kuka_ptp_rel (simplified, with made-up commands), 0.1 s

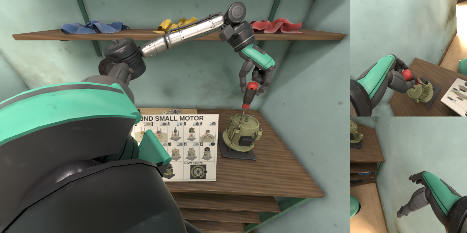R joints 112 104 -57 126 -72 100 -161, 258 -377 481, 0 0 -100, 99 14 0, 96, tips 15 -12 123, 21 106 124, 4 106 125, -13 107 122, -28 104 102. L joints 108 68 -89 94 124 -74 -41, 468 251 382, 4 -6 -100, -38 92 -7, 14, tips 16 -26 124, 15 -66 125, 7 -45 63, -10 -43 56, -22 -42 51. Torso joints 410. Base. Head 57 39. Camera 49 71 581, 42 65 -63, 84 -55 -1

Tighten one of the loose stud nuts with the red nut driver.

L: PTP_REL {A1 -0.12, A2 -0.54, A3 0.05, A4 -0.62, A5 0.23, A6 -0.91, A7 -0.87}
L: GRIP(0.0)
